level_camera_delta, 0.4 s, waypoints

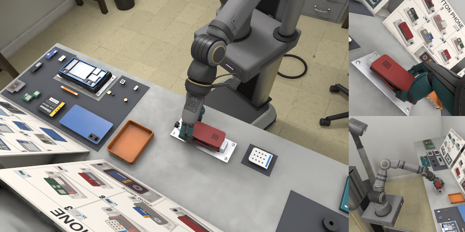R -2 589 340, 1 100 0, -52 0 -86, 36, tips 13 16 104, 17 64 105, 3 65 105. Base. Camera 626, -8 83 55, 100 9 0

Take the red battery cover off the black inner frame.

R500503501501500500487t500503500i500497500m500498500 B500500500
